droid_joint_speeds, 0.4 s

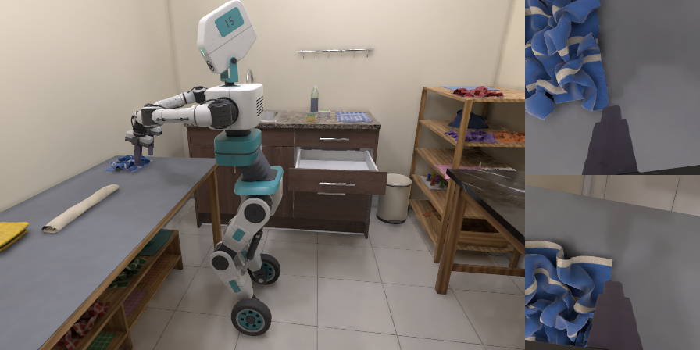R joints 93 25 -109 55 -81 71 117, 639 -227 837, 13 1 -99, -99 -5 -13, 0. L joints 87 -5 -100 50 82 -68 -34, 623 -51 836, 29 -7 -95, -96 1 -29, 0. Torso joints 322. Base. Camera -325 1417 1351, 17 -92 -35, -99 -17 -2

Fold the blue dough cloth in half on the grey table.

[-0.18, -0.16, 0.03, -0.46, 0.03, -0.09, -0.20, 1.00, -0.17, -0.33, 0.01, -0.68, -0.04, 0.14, -0.44, 1.00, 0.000, 0.000, 0.000, 0.000]
